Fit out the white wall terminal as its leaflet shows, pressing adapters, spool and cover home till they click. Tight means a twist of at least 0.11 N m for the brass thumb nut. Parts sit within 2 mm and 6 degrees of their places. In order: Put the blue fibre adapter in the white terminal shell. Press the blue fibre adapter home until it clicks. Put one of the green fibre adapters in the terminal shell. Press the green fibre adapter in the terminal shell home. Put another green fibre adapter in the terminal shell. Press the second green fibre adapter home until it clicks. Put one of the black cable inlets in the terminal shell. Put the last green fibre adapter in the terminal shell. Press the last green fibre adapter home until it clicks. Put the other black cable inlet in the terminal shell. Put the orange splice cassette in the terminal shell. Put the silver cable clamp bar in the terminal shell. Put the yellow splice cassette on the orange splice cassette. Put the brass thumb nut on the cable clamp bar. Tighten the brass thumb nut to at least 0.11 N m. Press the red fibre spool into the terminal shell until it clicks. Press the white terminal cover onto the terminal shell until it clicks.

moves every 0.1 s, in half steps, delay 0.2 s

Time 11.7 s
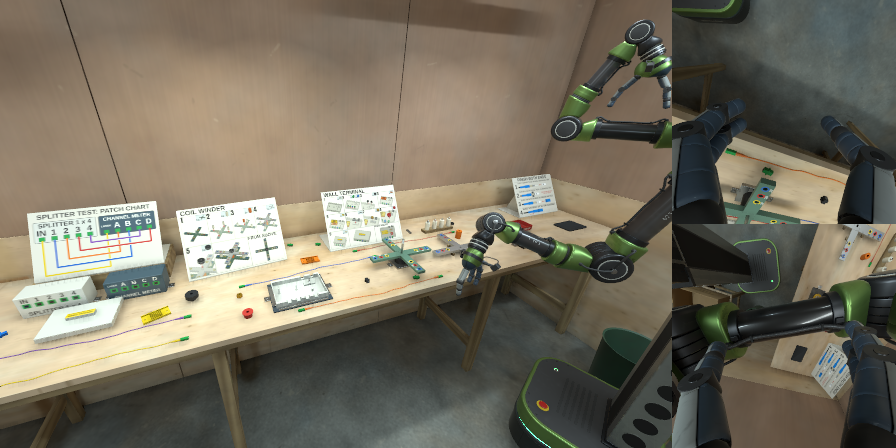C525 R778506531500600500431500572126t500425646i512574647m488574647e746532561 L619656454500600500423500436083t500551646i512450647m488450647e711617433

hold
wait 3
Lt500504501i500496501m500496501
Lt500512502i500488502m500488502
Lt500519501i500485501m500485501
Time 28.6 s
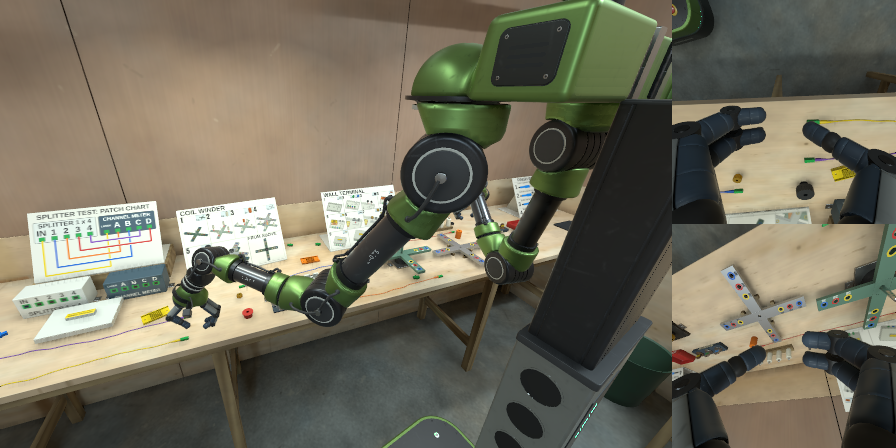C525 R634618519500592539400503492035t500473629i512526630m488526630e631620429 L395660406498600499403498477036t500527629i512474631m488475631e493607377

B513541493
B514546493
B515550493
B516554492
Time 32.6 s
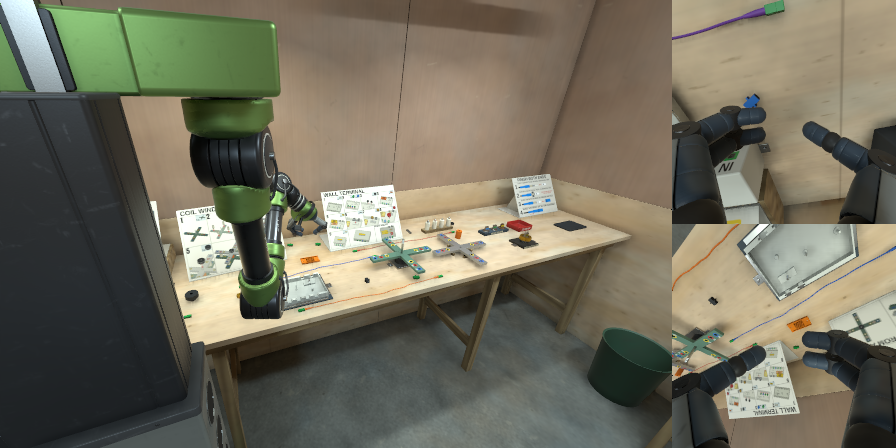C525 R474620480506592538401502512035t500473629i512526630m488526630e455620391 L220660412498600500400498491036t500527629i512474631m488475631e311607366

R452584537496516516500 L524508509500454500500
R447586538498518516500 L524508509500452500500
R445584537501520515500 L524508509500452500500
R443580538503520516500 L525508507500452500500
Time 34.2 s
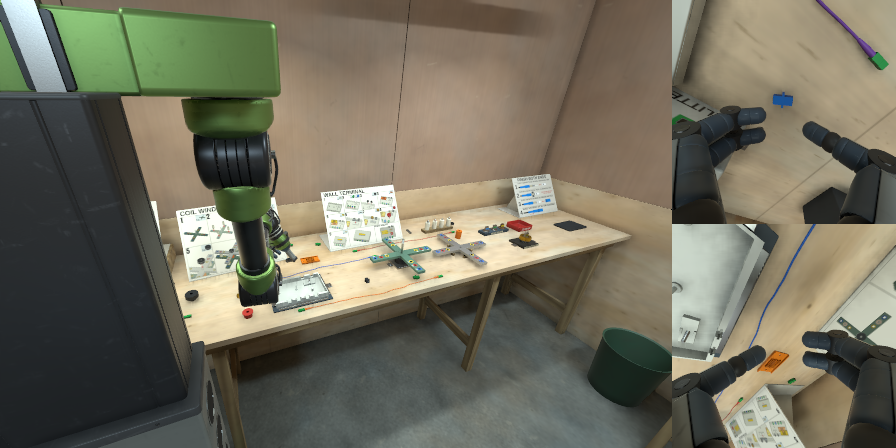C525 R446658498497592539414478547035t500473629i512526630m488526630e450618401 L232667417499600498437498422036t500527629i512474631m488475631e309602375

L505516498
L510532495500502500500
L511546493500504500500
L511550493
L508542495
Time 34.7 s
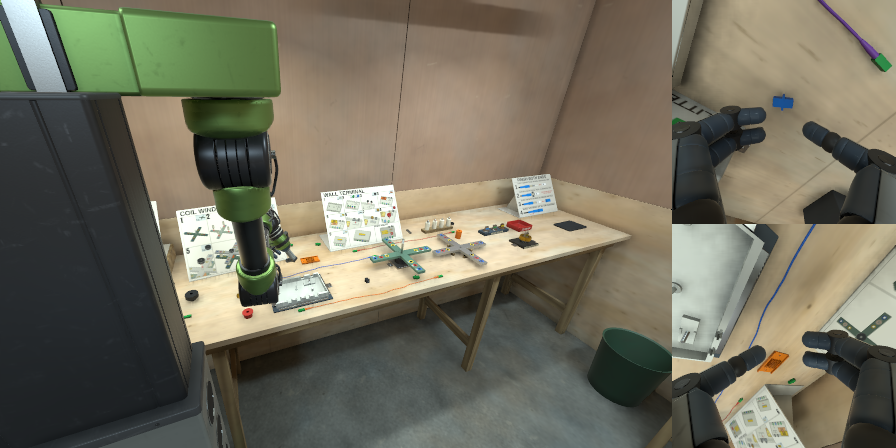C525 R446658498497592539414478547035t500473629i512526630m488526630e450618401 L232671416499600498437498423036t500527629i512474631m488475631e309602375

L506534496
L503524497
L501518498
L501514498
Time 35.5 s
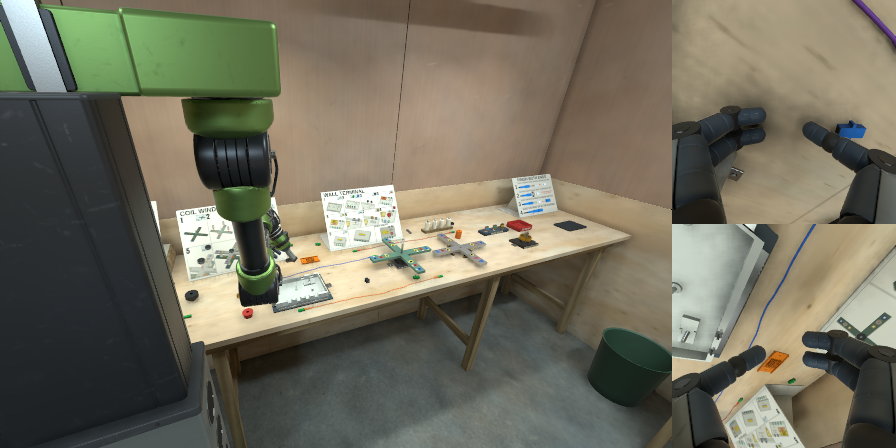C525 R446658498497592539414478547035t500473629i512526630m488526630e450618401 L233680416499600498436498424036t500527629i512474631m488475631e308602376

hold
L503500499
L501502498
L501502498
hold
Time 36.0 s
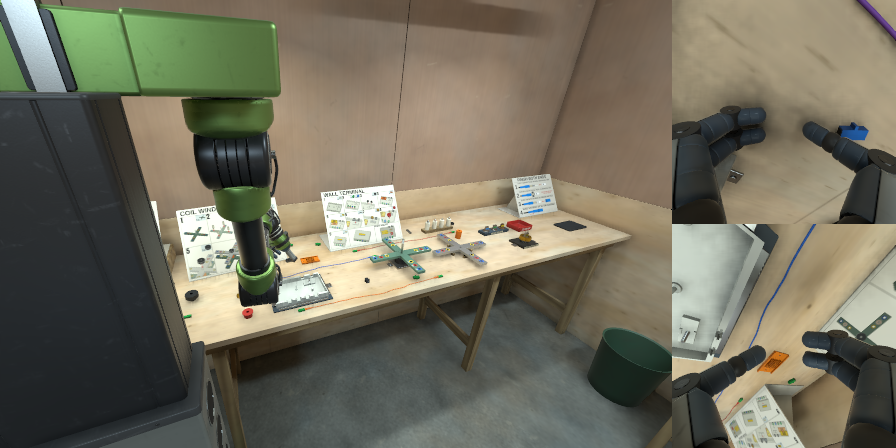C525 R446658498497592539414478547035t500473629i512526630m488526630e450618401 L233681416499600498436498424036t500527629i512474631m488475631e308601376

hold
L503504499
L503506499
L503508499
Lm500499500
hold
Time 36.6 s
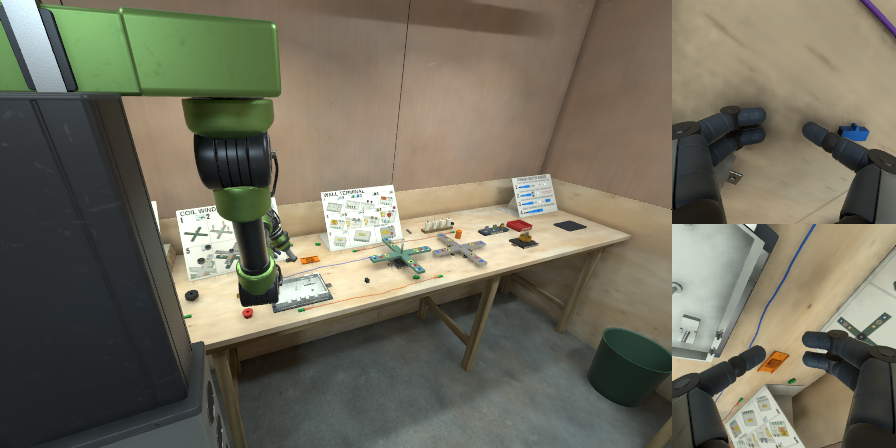C525 R446658498497592539414478547035t500473629i512526630m488526630e450618401 L233681416499600498436498423035t500527629i512475630m488475630e308601376

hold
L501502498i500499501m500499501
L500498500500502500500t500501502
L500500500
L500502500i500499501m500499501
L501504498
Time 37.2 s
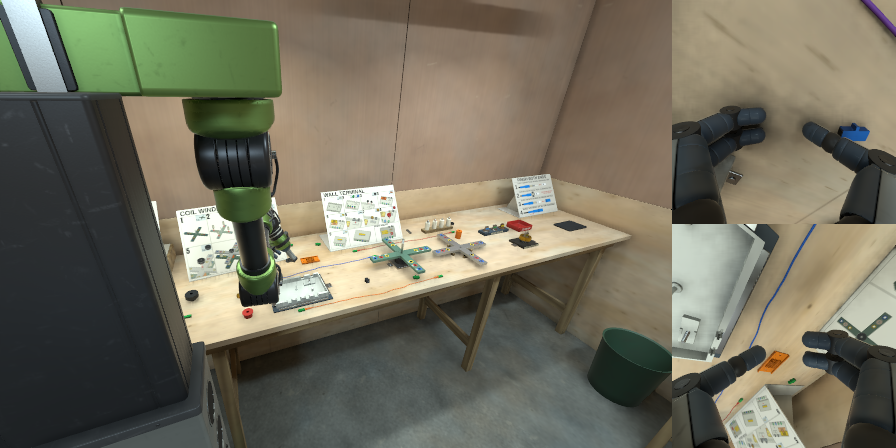C525 R446658498497592539414478547035t500473629i512526630m488526630e450618401 L233681416498600498435498424036t500527629i512474631m488474631e308601376

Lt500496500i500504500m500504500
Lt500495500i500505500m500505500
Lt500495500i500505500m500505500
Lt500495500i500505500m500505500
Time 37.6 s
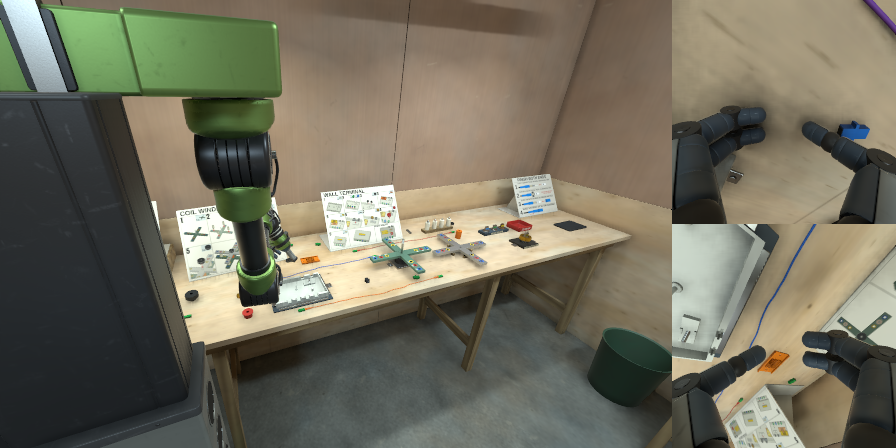C525 R446658498497592539414478547035t500473629i512526630m488526630e450618401 L233681416498600498435497424033t500526630i512476631m488475631e308601376

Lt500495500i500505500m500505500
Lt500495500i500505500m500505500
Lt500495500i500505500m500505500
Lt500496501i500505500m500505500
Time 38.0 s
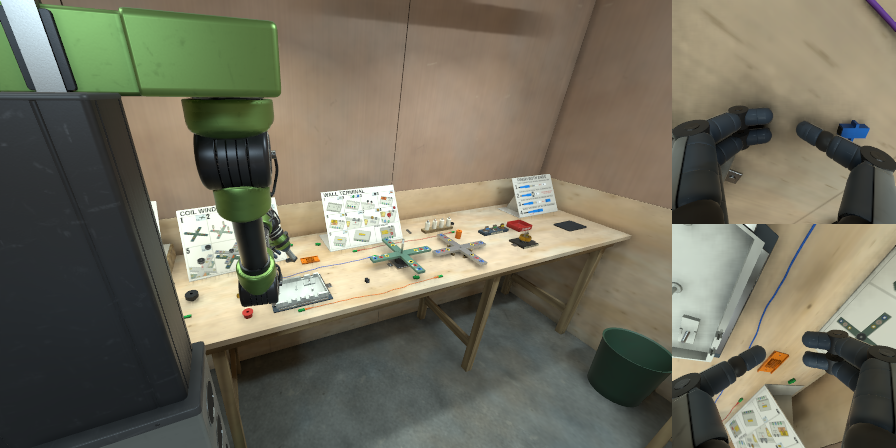C525 R446658498497592539414478547035t500473629i512526630m488526630e450618401 L233681416498600498435497424020t500519629i512482631m488482631e308601376

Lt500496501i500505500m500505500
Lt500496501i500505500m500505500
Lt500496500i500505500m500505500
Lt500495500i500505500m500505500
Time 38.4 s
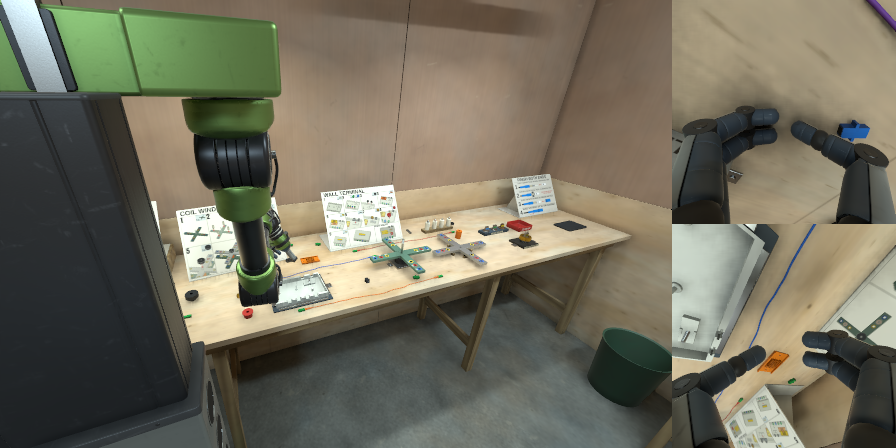C525 R446658498497592539414478547035t500473629i512526630m488526630e450618401 L233681416498600498435497424011t500515629i512487631m488487631e308601376

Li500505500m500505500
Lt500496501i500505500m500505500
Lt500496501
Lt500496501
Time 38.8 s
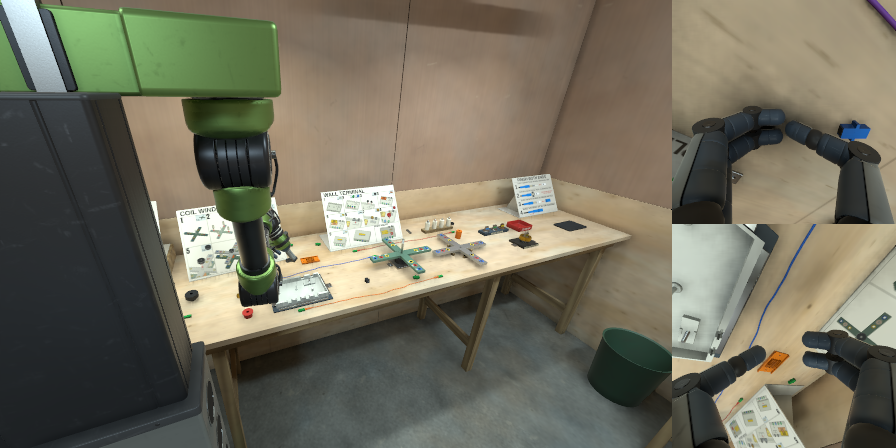C525 R446658498497592539414478547035t500473629i512526630m488526630e450618401 L233681416498600498435497424000t500509629i512494631m488494631e308601376

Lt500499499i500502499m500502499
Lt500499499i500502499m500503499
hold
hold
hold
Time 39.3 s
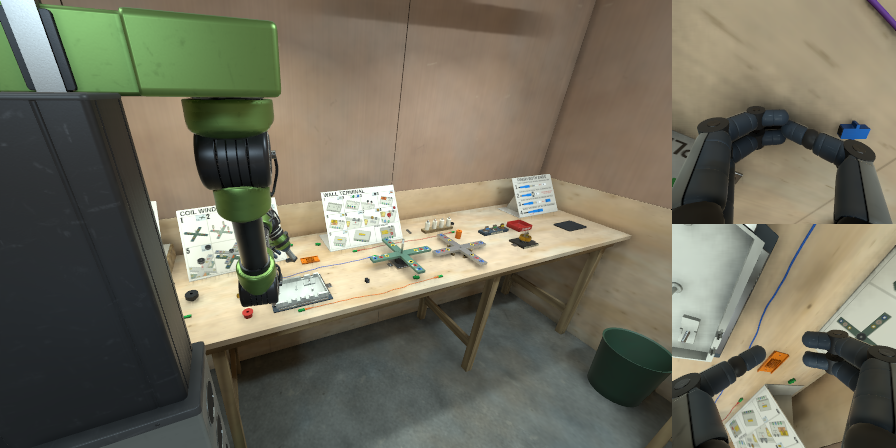C525 R446658498497592539414478547035t500473629i512526630m488526630e450618401 L233682416498600498435498424000t500506628i512496630m488497630e308601376

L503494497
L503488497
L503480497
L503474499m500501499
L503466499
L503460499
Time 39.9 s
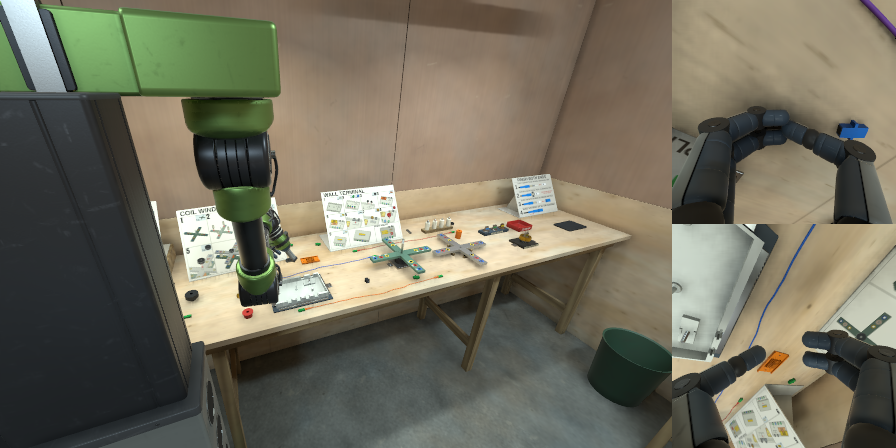C525 R446658498497592539414478547035t500473629i512526630m488526630e450618401 L233680416498600498435498424000t500507628i512496630m488497630e309602375

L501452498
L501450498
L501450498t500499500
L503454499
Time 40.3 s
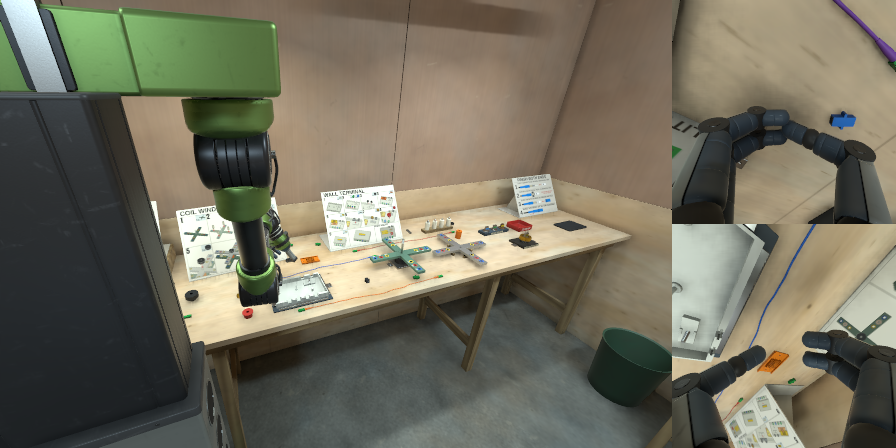C525 R446658498497592539414478547035t500473629i512526630m488526630e450618401 L233674416498600498435498424000t500507628i512496630m488497630e310603375

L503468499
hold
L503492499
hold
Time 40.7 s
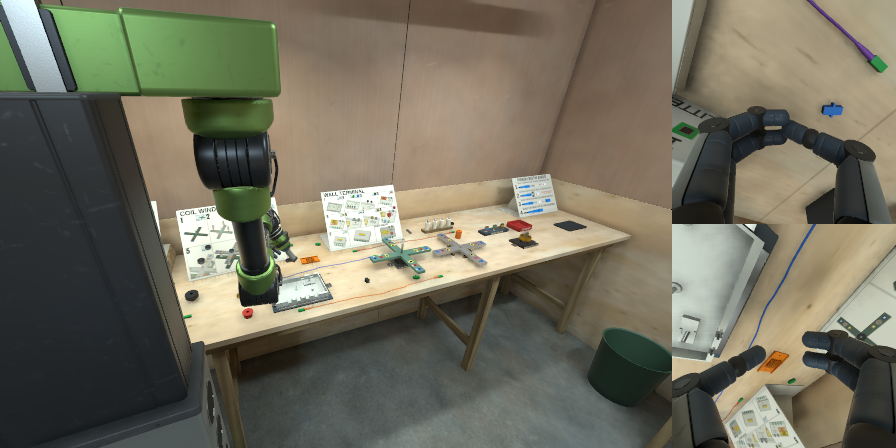C525 R446658498497592539414478547035t500473629i512526630m488526630e450618401 L233667416498600498435498424000t500507629i512496630m488497630e311604374

hold
hold
Lt500501500i500499500m500499500
L503496497t500509501i500490501m500490501
Lt500517501i500482501m500486500
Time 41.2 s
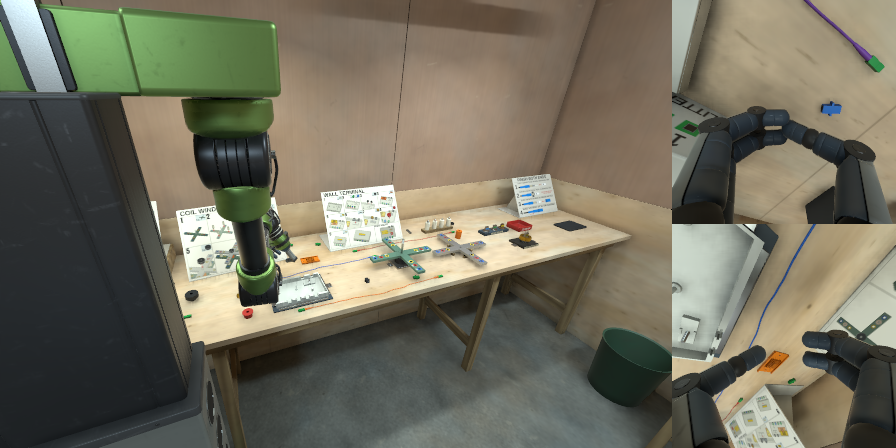C525 R446658498497592539414478547035t500473629i512526630m488526630e450618401 L233666416498600498435498424000t500507629i512496630m488497630e311604374

Lt500518500i500481500m500481500
Li500486500m500485500
Lt500506500m500490500
hold
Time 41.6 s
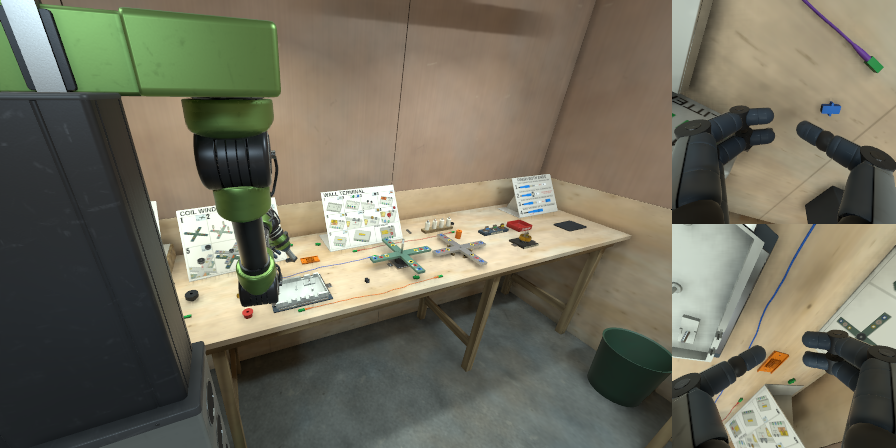C525 R446658498497592539414478547035t500473629i512526630m488526630e450618401 L233666416498600498435498424026t500523629i512479631m488481630e311604374

hold
L473488469503496499500
L445484441503492499500
L429508422501490498500
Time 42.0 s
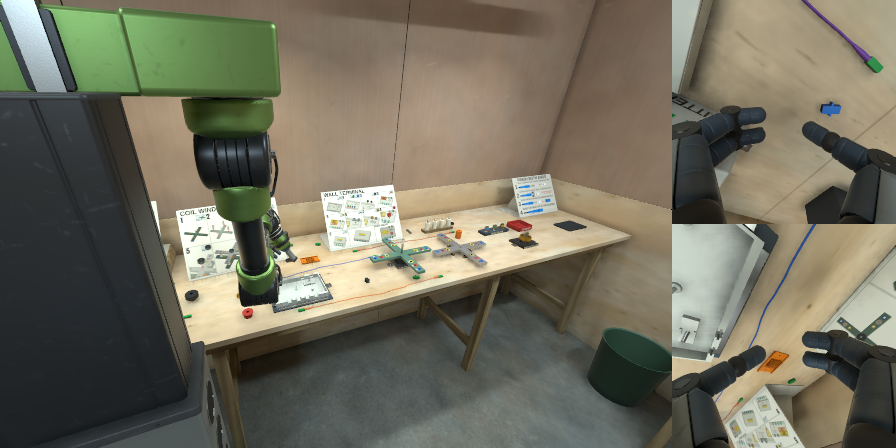C525 R446658498497592539414478547035t500473629i512526630m488526630e450618401 L232666415499600498435498424036t500527630i512474631m488474630e310604373

L433540423500492500500
L454546446499494502500
hold
hold
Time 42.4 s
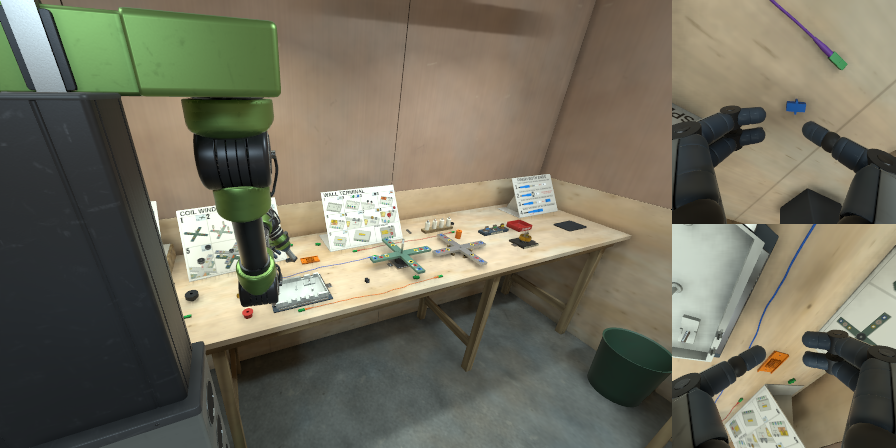C525 R446658498497592539414478547035t500473629i512526630m488526630e450618401 L221670403500600499439499421036t500527630i512474631m488474630e304601370

L501500496499500502500
hold
hold
L503510499
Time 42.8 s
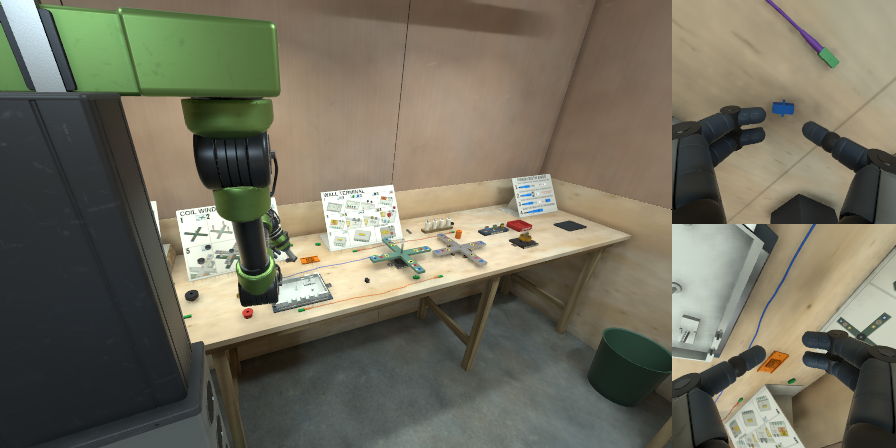C525 R446658498497592539414478547035t500473629i512526630m488526630e450618401 L220671402499600498440498420036t500527630i512474631m488474630e303601370

L503522499
L503532499
L503534499
L503534499
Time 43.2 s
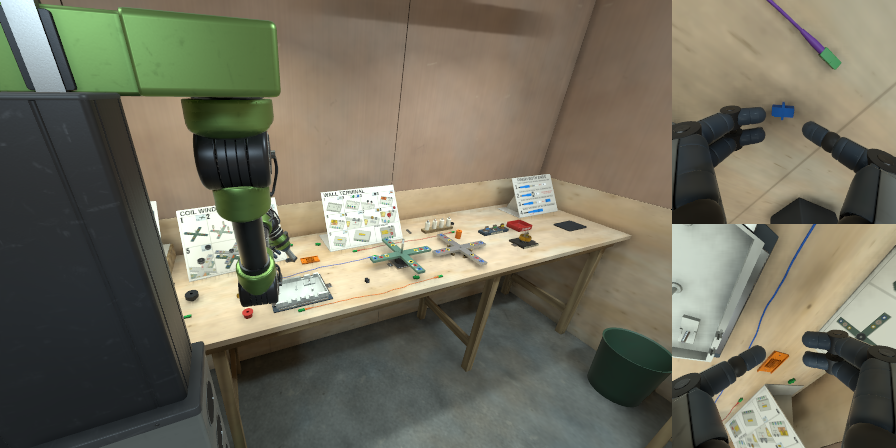C525 R446658498497592539414478547035t500473629i512526630m488526630e450618401 L220674402499600498440498420036t500527630i512474631m488474630e303600370

L503534499
L503528499
L503522499
hold
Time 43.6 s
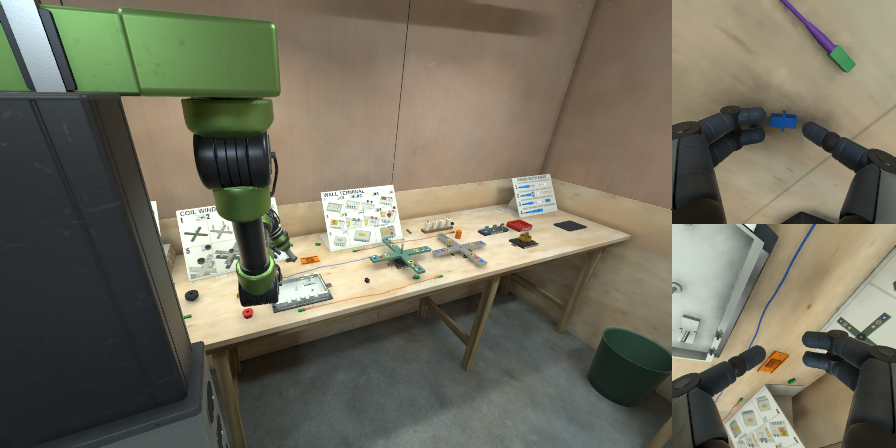C525 R446658498497592539414478547035t500473629i512526630m488526630e450618401 L220680402499600498440498420036t500527630i512474631m488474630e301599371

L503506499
hold
Li500499500
hold
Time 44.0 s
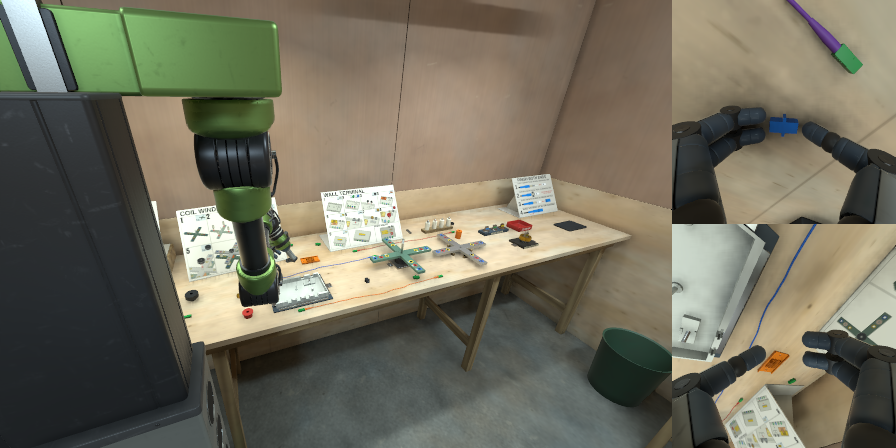C525 R446658498497592539414478547035t500473629i512526630m488526630e450618401 L220681402498600498440497420035t500527629i512474630m488474630e300598372

Lt500501501
Lt500496501i500504501m500505501
hold
Lt500496500i500505500m500505500
Lt500495500i500505500m500505500
Li500505500m500505500
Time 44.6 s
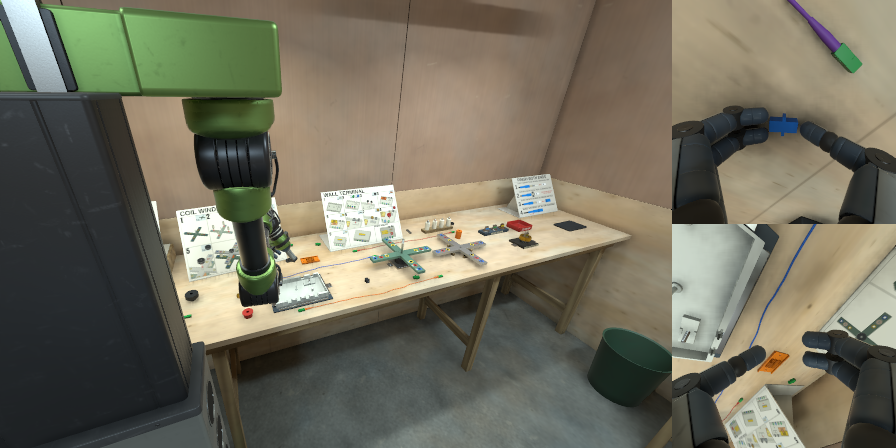C525 R446658498497592539414478547035t500473629i512526630m488526630e450618401 L220681402498600498440497420029t500524629i512478631m488479631e300597372

Lt500496500i500505500m500505500
Lt500501501i500499500m500505500
Lt500499500i500501500m500500499
Lt500498499i500502499m500500499
hold
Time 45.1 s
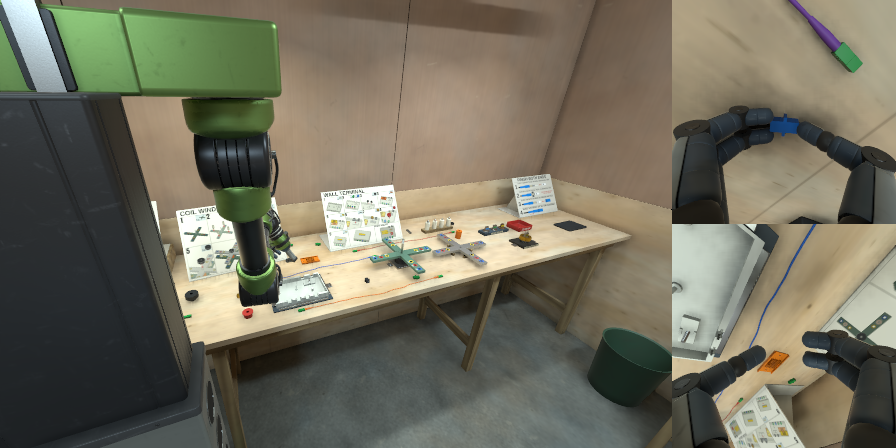C525 R446658498497592539414478547035t500473629i512526630m488526630e450618401 L220681402498600498440497420022t500521629i512481631m488483631e300597372

L505500498
L505494498
L503486497
L503478497
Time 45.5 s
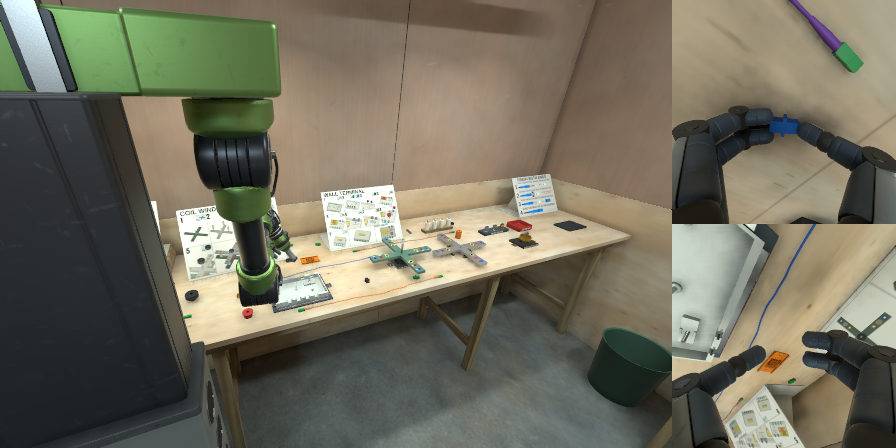C525 R446658498497592539414478547035t500473629i512526630m488526630e450618401 L220681402498600498440497420022t500521628i512481630m488483630e300598372

L501470496
L503462497
L503456499
L503450499
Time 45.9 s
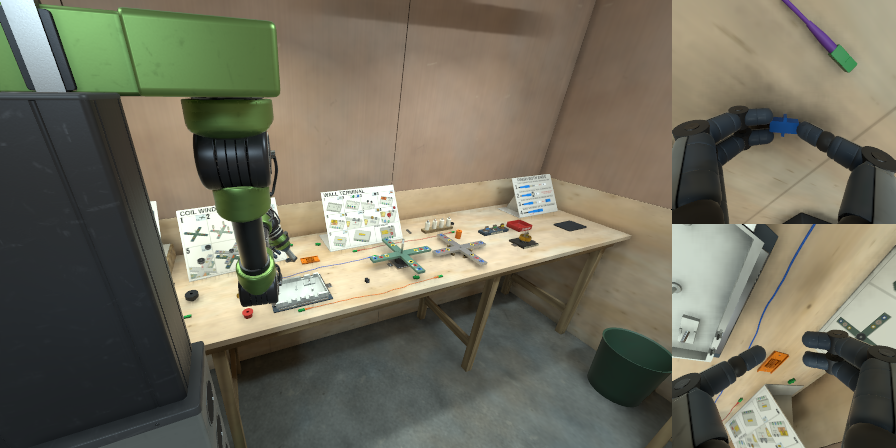C525 R446658498497592539414478547035t500473629i512526630m488526630e450618401 L220679402498600498440498420022t500521629i512481630m488483630e301599371

L502448501
L503450499
L503460499
hold
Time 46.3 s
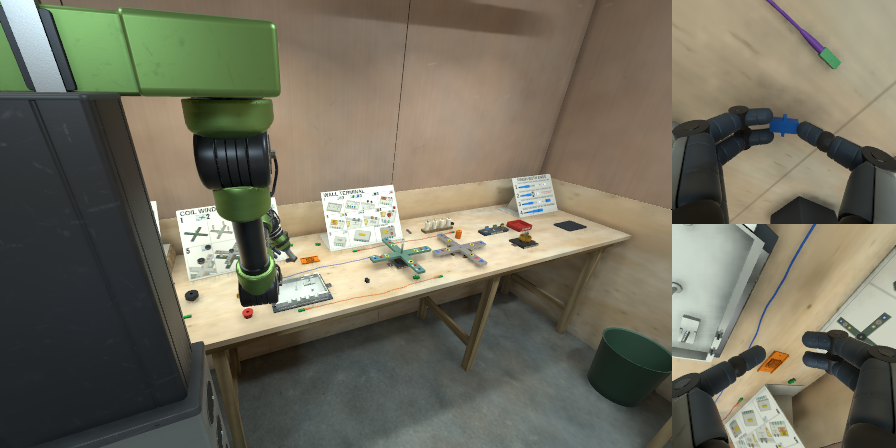C525 R446658498497592539414478547035t500473629i512526630m488526630e450618401 L220671402498600498440498420022t500521629i512481630m488483630e304601370

hold
hold
hold
R513492511503504503500 L523484507500506500500
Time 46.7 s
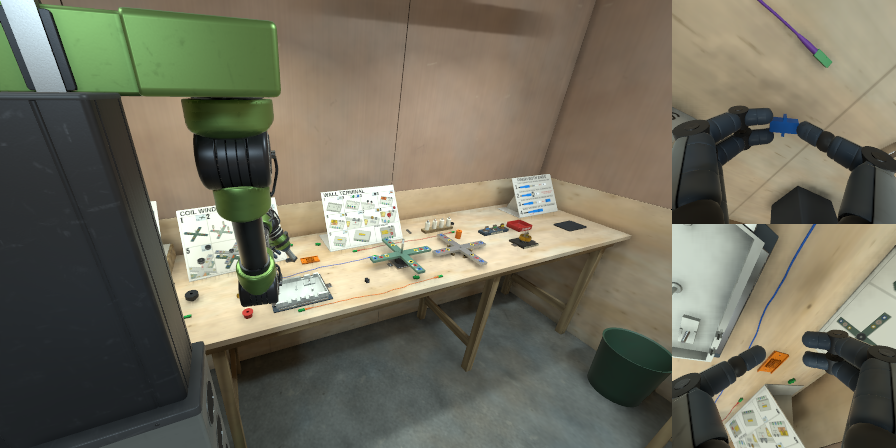C525 R446658498497592539414478547035t500473629i512526630m488526630e450618401 L220667402499600498440498420022t500521629i512481630m488483630e304601370

R526484527506510507500 L546474513501512498500
R543472546510520512500 L579474523501522498500
R553464558515528516500 L605482529501528498500
R559456565519532518500 L620490532501532498500
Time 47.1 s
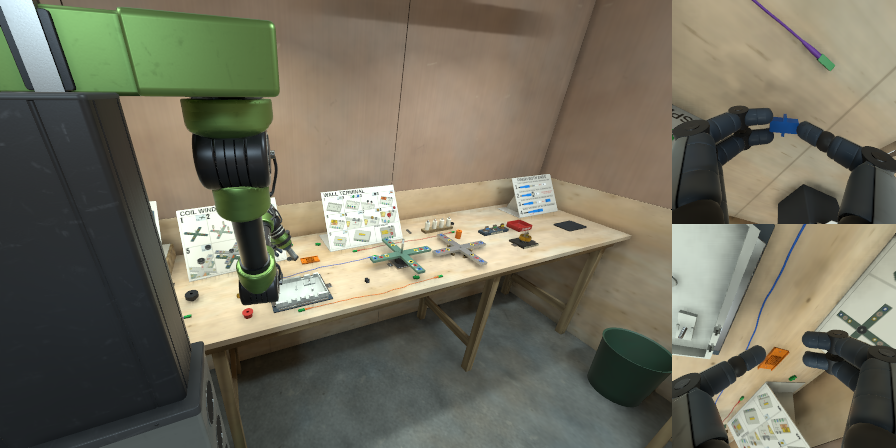C525 R448656500497591541416475549035t500473629i512526630m488526630e451618402 L224665404499600499436498423022t500521629i512481630m488483630e306603369

R558450567521534518500 L622496533501534498500
R556446562521536518500 L618500532500534500500
R551442558523536517500 L613502529500532500500
R546442554523534517500 L609502528500530500500
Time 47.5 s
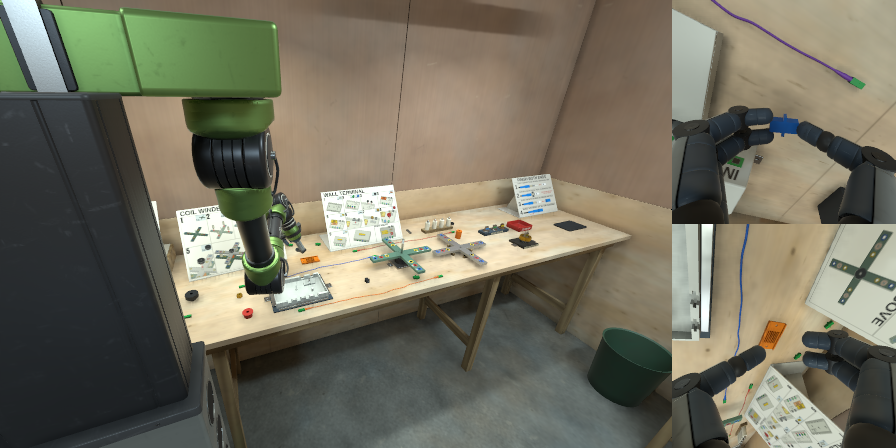C525 R458648513496585552432460561035t500473629i512526630m488526630e454615411 L246663410499600499422499437022t500521629i512481630m488483630e324613364

R543444550526534516500 L603502526501528498500
R542444548528532517500 L599502526501528498500
R540450543529530515500 L592502524501526498500
R532458533526524512500 L576504520501522498500
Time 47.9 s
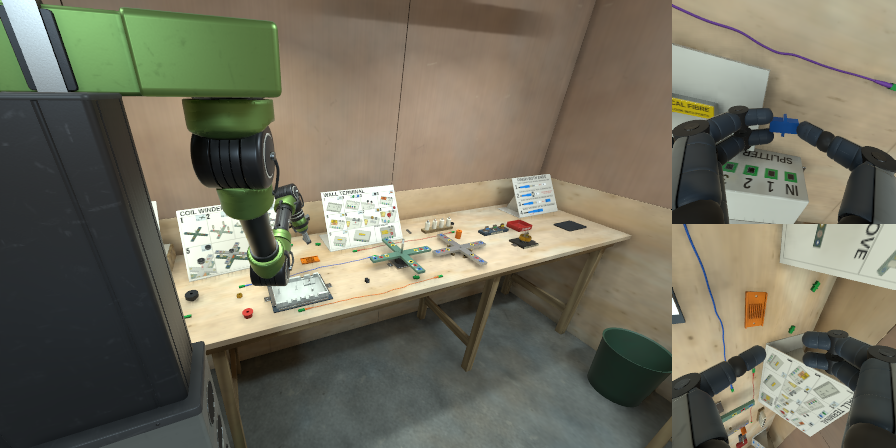C525 R465639522499577564449445566035t500473629i512526630m488526630e456613416 L263664415499600499413498451022t500521629i512481630m488483630e335617358

R523468524521518508500 L557504513501516498500
R514480514513512505500 L534502506
hold
hold
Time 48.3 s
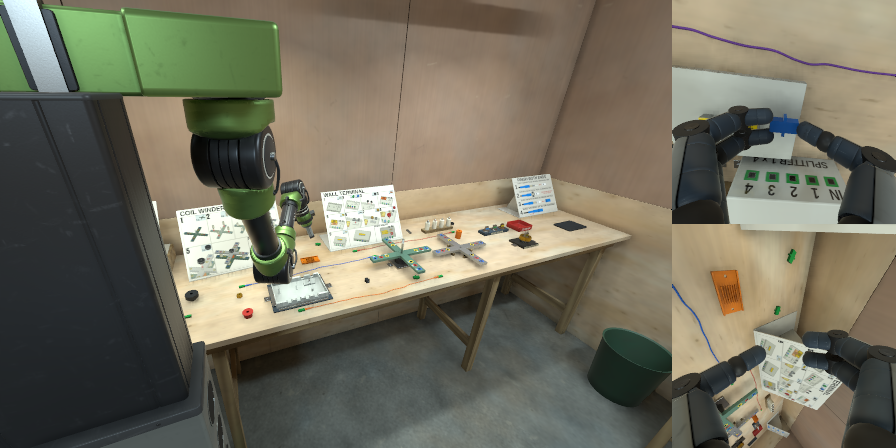C525 R470633527503569572460434564035t500473629i512526630m488526630e458612417 L274664418499600499408499461022t500521629i512481630m488483630e340619355

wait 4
R499498497 L498500499
hold
hold
R499498497
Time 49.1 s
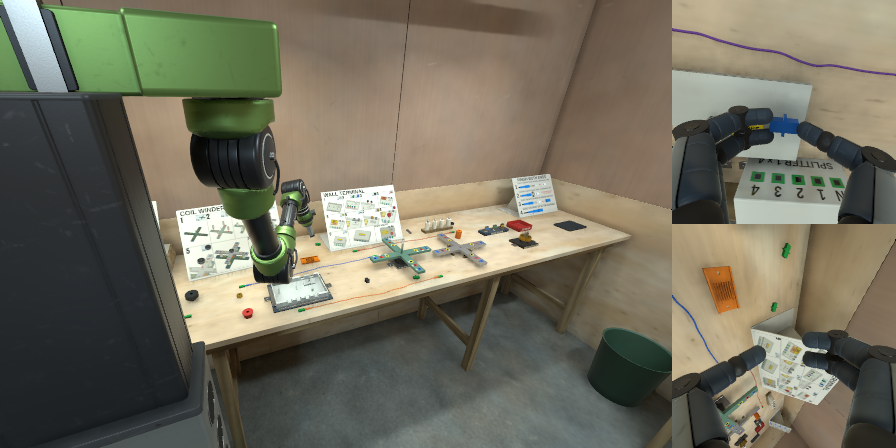C525 R470633528504568573461433564035t500473629i512526630m488526630e458612417 L274664418499600499408499461022t500521629i512481630m488483630e340619355

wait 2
B500497500
B500489500
B500477500
B500464500
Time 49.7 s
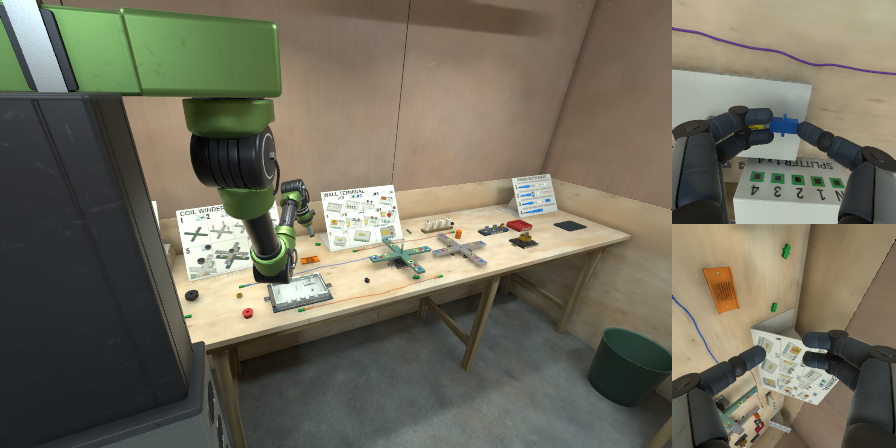C525 R470632528504568573461434564035t500473629i512526630m488526630e459612417 L274665418500600499408500461022t500521629i512481630m488483630e342619356

B500454500
B500446500
B500441501
B500439501
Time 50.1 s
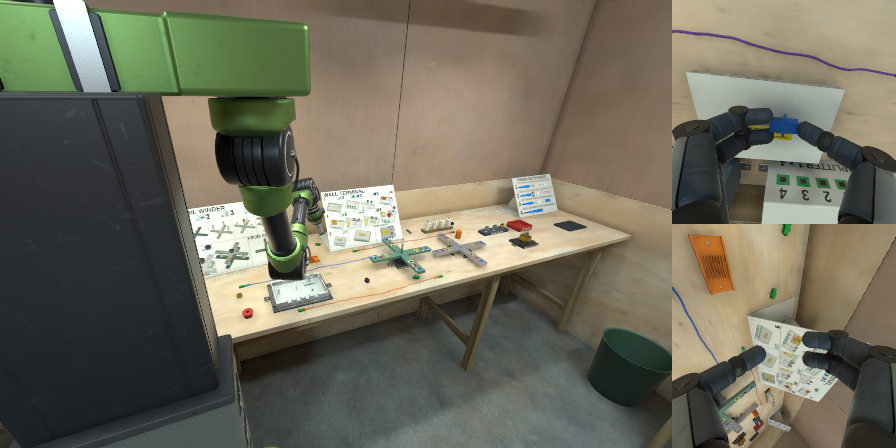C525 R483632533504568573461434564035t500473629i512526630m488526630e471612422 L287665423500600500408500461022t500521629i512481630m488483630e354619360

B500440500
B500443500
B500448500
B500455500
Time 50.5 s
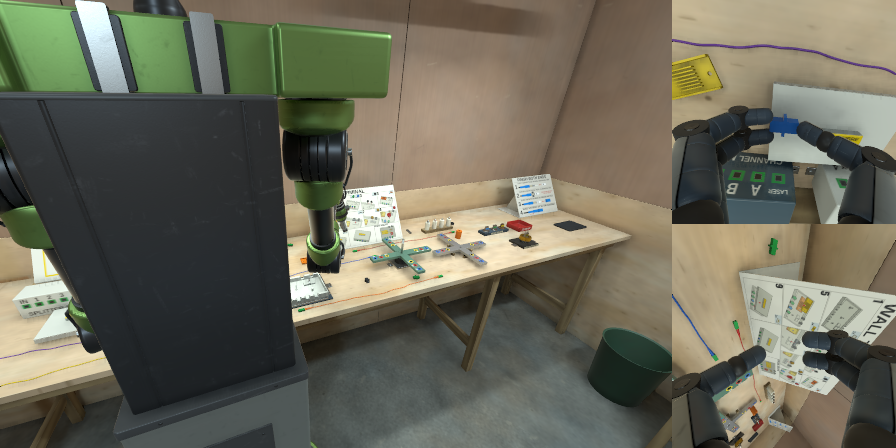C525 R508633542504568573461434564035t500473629i512526630m488526630e495612431 L312664432499600499408499461022t500521629i512481630m488483630e378619369

B500465500
B500477501
B500489500
B504492500
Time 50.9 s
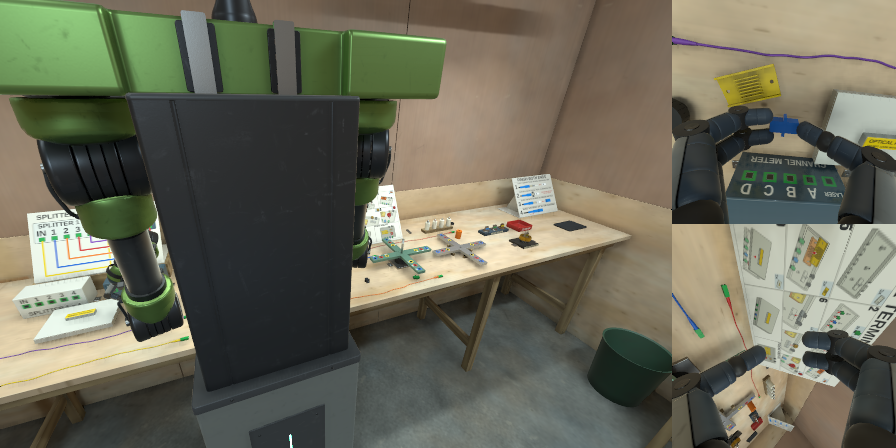C525 R527633549503568573461433564035t500473629i512526630m488526630e514612438 L331664439499600499408499461022t500521629i512481630m488483630e397619376

B511483500
B518469500
B522460500
B523460500
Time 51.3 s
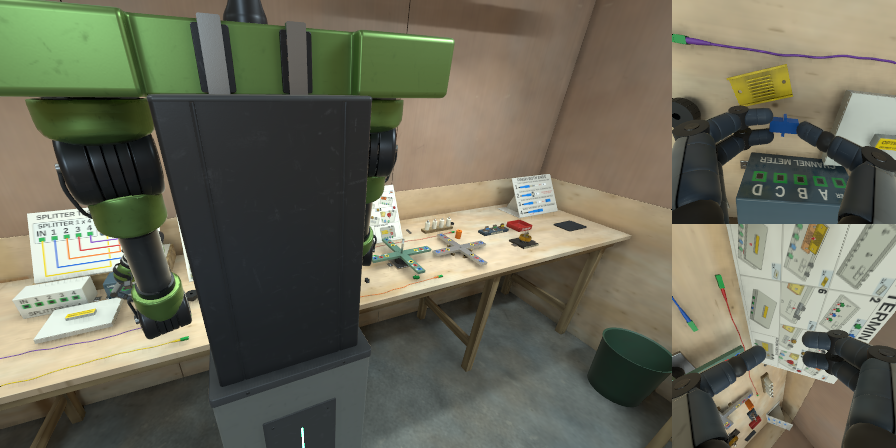C525 R529631552504568574460433563035t500473629i512526630m488526630e518612442 L334665441500600500408500461022t500521629i512481630m488483630e401619380

B519466500
B511479500
hold
L487502484503500499500
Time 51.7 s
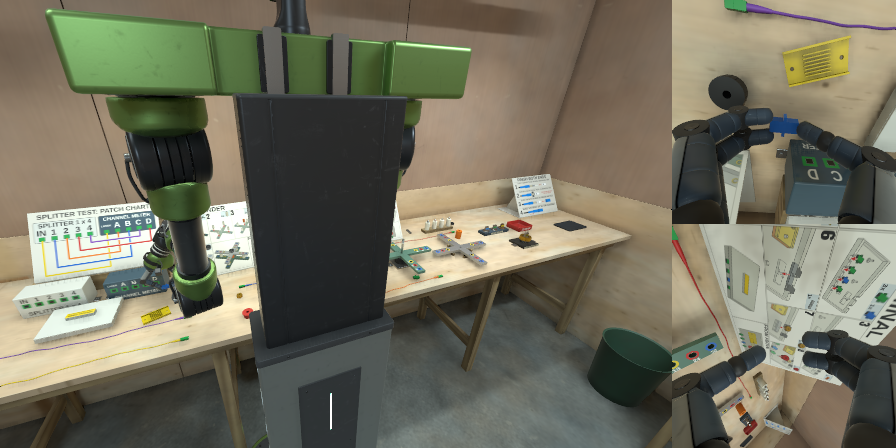C525 R544634569503569573461434564035t500473629i512526630m488526630e531612457 L348664459499600499408498461022t500521629i512481630m488483630e413619394

hold
Lm500500501
hold
L508498507
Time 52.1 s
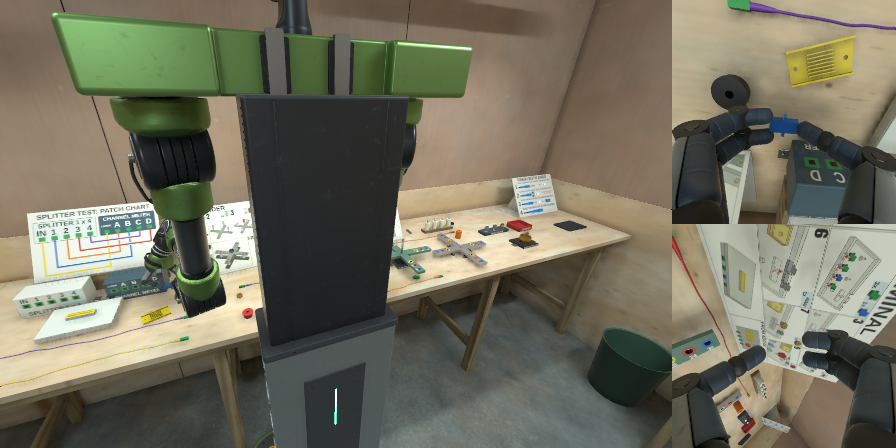C525 R542631567504568574461433563035t500473629i512526630m488526630e532612457 L347665457500600500408500461022t500521629i512481630m488483630e415619395

hold
hold
hold
hold
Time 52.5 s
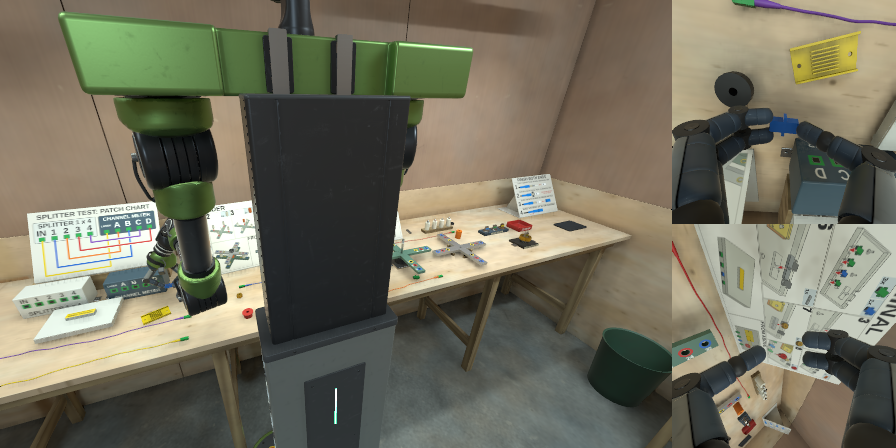C525 R544633569503568573461434564035t500473629i512526630m488526630e532612458 L349664459499600499408499461022t500521629i512481630m488483631e415619396

hold
hold
R492500503500508506500 L525498501500508500500
R483500506500516511500 L551496502498518499500
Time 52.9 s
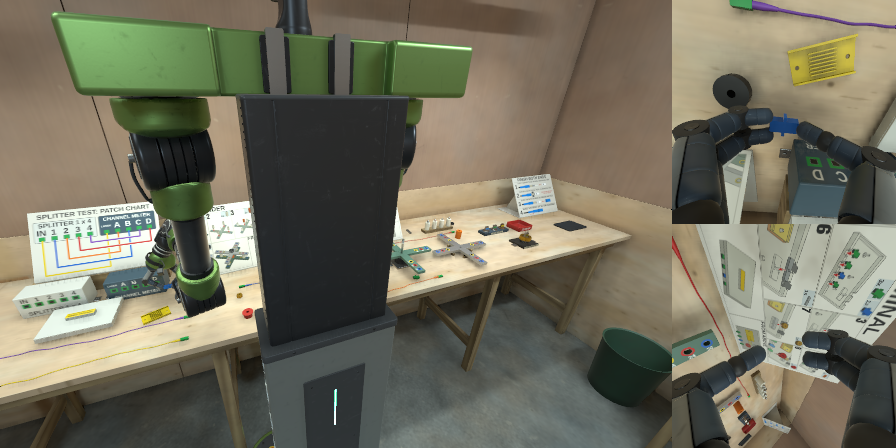C525 R543632568504568573461433564035t500473629i512526630m488526630e532612458 L348664458499600500408499461022t500521629i512481630m488483631e415619395

R468498511499526519500 L582496503498528499500
R462500516500534523500 L602494507498536499500
R457500518498538527500 L617494508498540499500
R454500521500540528500 L623494508496542499500
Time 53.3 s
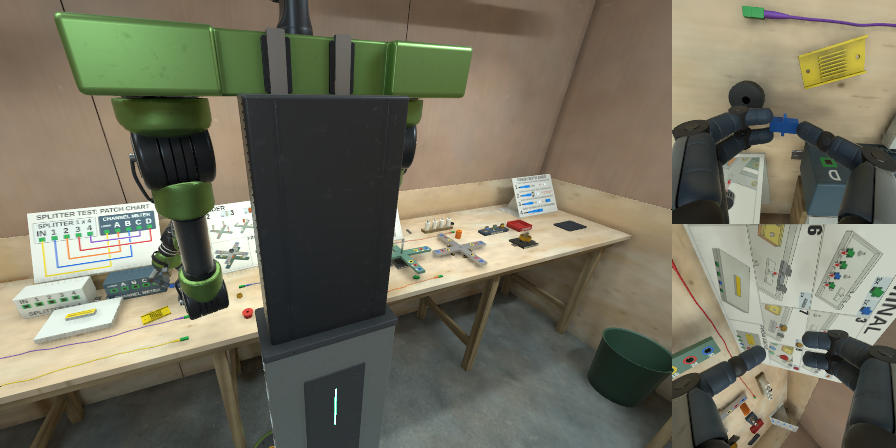C525 R540633570506569573472431567035t500473629i512526630m488526630e531611460 L357664459499600499404499471022t500521629i512481630m488483631e420620391

R452498518500540528500 L625496509497544497500
R452496518500540528500 L626496507497544497500m500501499
R451492516500540528500 L625496504499544497500
R451490516498540527500 L625496502499544497500
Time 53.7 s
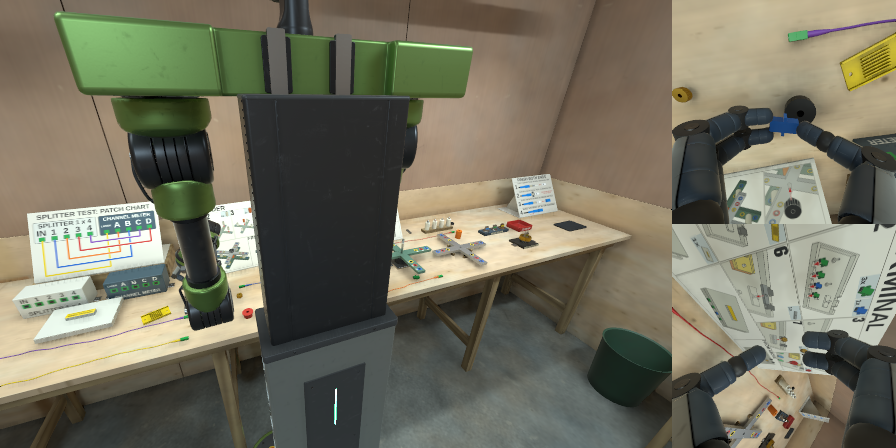C525 R533633574512570570499429571035t500473629i512526630m488526630e529608465 L377663461499600497400499495022t500521629i512481630m488483631e425621382

R452486514498540527500 L626496501501544498500
R453484512496540526500 L626496501501544498500
R454480508496540526500 L627496499501546498500
R452476508496540526500 L627494499501546496500
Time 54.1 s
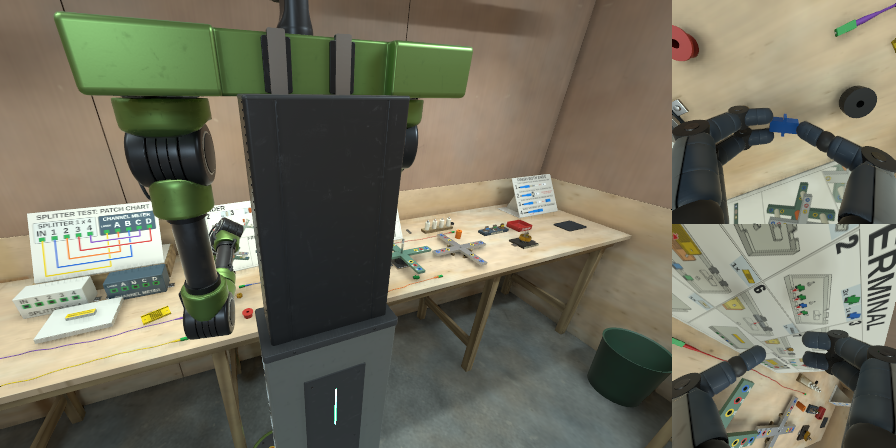C525 R525632576517573567526432568035t500473629i512526630m488526630e526605470 L398663462498600497402499520022t500521629i512481630m488483630e427621374

R451474505494540528500 L627496497501546496500
R452470503494540528500 L627496497501546496500
R452468503495540526500 L630498496501548496500
R452468503495540526500 L630498496501548496500
